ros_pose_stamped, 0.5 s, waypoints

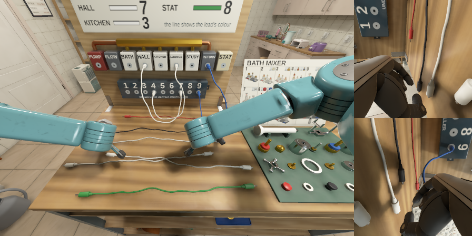R 515 -183 37, 4 -71 -71, 100 2 3, 12, tips 17 28 107, 17 66 108, 6 43 74. L 505 326 36, 3 71 -71, -100 -2 -6, 12, tips 18 -28 107, 18 -66 108, 6 -44 74. Base. Head 0 41. Camera 198 0 412, 75 0 -66, 0 -100 0
right_pose: {position: {x: 0.5146, y: -0.1834, z: 0.0367}, orientation: {x: 0.650, y: 0.656, z: -0.259, w: 0.283}}
right_gripper: {position: 0.0119}
right_thumb: {thumb_x: 0.0173, thumb_y: 0.0279, thumb_z: 0.1067}
right_index: {index_x: 0.0174, index_y: 0.0661, index_z: 0.1076}
right_middle: {middle_x: 0.0060, middle_y: 0.0434, middle_z: 0.0742}
left_pose: {position: {x: 0.5047, y: 0.3262, z: 0.0362}, orientation: {x: -0.667, y: 0.639, z: 0.254, w: 0.285}}
left_gripper: {position: 0.0120}
left_thumb: {thumb_x: 0.0178, thumb_y: -0.0277, thumb_z: 0.1068}
left_index: {index_x: 0.0175, index_y: -0.0659, index_z: 0.1076}
left_middle: {middle_x: 0.0060, middle_y: -0.0436, middle_z: 0.0740}
base: {forward: 0.0000, left: 0.0000, turn_left: 0.000}
head: {pan: 0.001, tilt: 0.722}

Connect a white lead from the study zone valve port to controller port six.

right_pose: {position: {x: 0.5143, y: -0.1809, z: 0.0019}, orientation: {x: 0.662, y: 0.643, z: -0.264, w: 0.278}}
right_gripper: {position: 0.0122}
right_thumb: {thumb_x: 0.0178, thumb_y: 0.0279, thumb_z: 0.1059}
right_index: {index_x: 0.0172, index_y: 0.0665, index_z: 0.1074}
right_middle: {middle_x: 0.0060, middle_y: 0.0436, middle_z: 0.0745}
left_pose: {position: {x: 0.5012, y: 0.3250, z: 0.0020}, orientation: {x: -0.669, y: 0.635, z: 0.258, w: 0.287}}
left_gripper: {position: 0.0122}
left_thumb: {thumb_x: 0.0177, thumb_y: -0.0277, thumb_z: 0.1068}
left_index: {index_x: 0.0172, index_y: -0.0654, index_z: 0.1075}
left_middle: {middle_x: 0.0066, middle_y: -0.0431, middle_z: 0.0737}
base: {forward: 0.0002, left: 0.0000, turn_left: 0.000}
